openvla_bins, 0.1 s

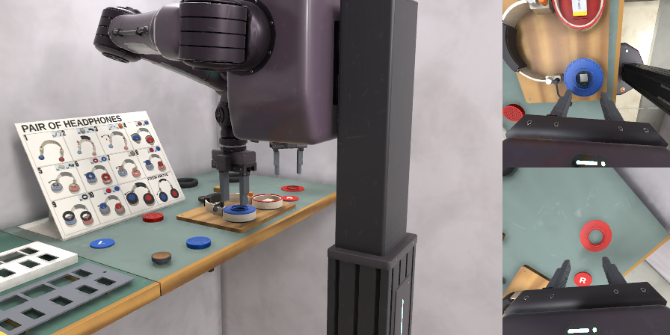R 117 9 1502, 1 98 19, 98 -4 18, 61. L -42 76 1178, 1 98 20, 74 12 -66, 54. Base. Camera 375, -1 -98 -20

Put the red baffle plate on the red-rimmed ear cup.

132 132 138 128 128 128 141 120 129 113 128 128 128 131 128 128 128
